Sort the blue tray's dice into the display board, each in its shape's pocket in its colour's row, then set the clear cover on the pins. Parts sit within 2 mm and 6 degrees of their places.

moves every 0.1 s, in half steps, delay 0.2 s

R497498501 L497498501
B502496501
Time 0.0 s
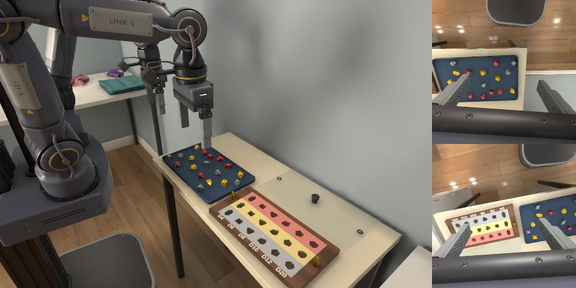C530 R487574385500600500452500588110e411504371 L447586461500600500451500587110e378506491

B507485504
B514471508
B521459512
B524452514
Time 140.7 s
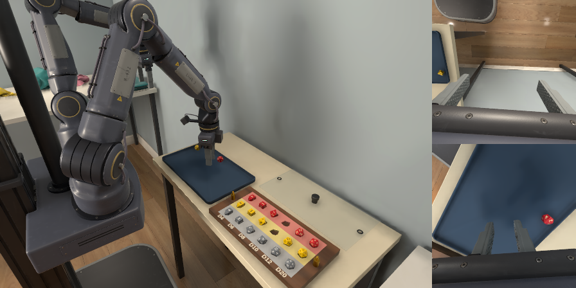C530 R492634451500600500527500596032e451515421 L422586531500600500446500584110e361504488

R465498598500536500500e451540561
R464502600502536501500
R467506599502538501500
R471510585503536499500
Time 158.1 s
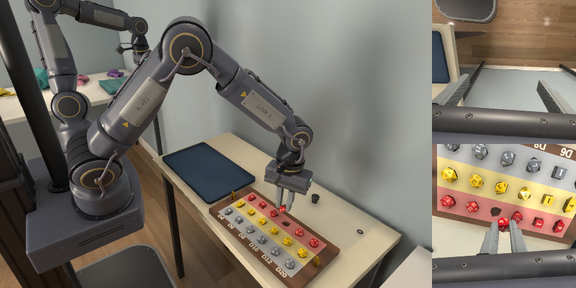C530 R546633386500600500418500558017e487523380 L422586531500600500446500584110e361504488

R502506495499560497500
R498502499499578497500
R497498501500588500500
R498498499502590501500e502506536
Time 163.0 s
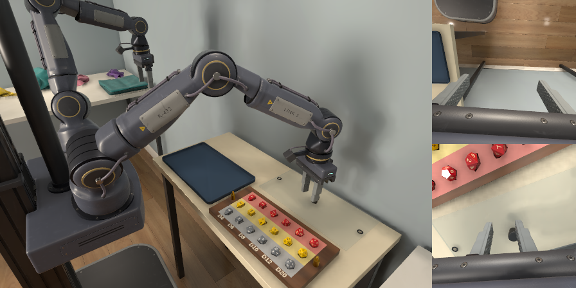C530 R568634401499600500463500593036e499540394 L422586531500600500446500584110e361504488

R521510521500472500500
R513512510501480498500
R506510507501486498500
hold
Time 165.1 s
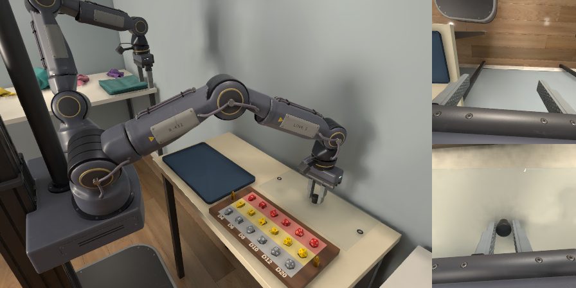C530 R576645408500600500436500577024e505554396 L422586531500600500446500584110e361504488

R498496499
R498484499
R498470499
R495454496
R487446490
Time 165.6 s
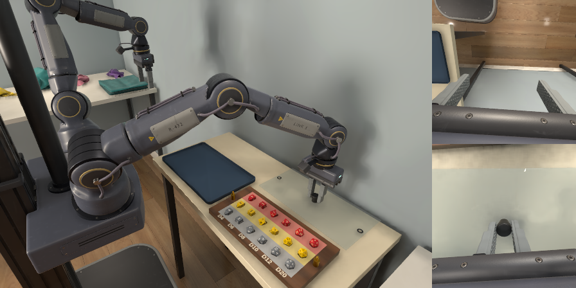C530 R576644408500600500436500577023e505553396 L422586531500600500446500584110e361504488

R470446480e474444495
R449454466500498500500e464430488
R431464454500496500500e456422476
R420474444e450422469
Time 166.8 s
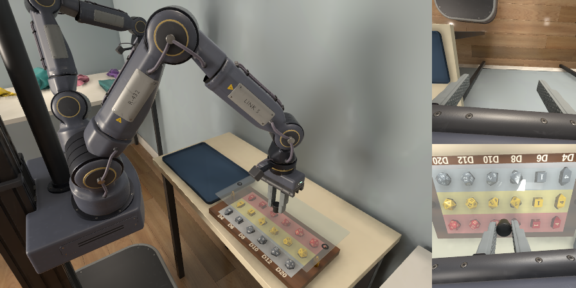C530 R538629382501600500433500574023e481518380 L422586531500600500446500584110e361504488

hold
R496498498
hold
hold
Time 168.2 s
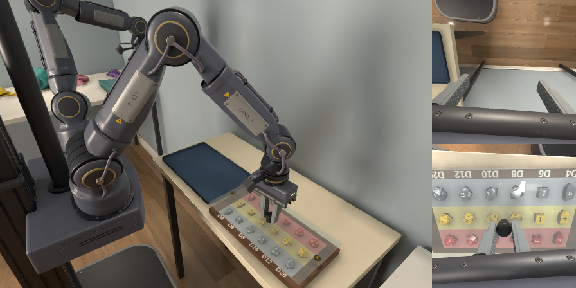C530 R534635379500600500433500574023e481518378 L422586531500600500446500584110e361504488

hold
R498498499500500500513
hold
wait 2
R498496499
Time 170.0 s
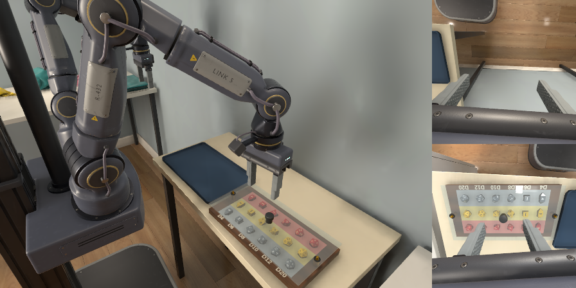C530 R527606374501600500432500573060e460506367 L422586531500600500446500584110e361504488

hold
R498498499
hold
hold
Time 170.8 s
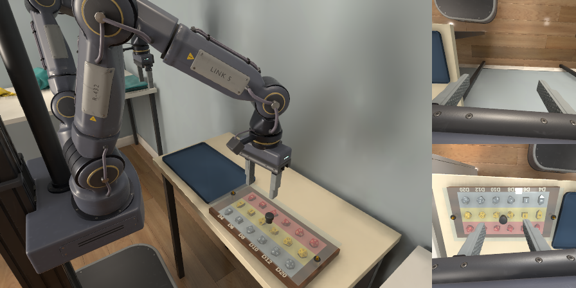C530 R526606374500600500432500573060e459506366 L422586531500600500446500584110e361504488

hold
hold
hold
hold
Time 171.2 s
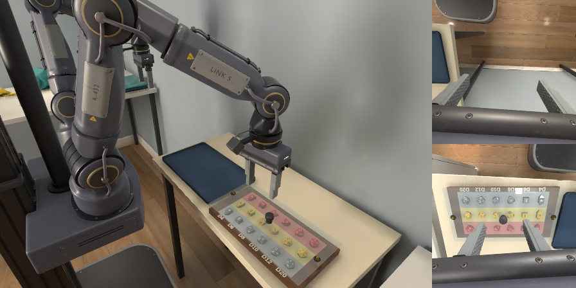C530 R526606374500600500432500573060e459506366 L422586531500600500446500584110e361504488

done
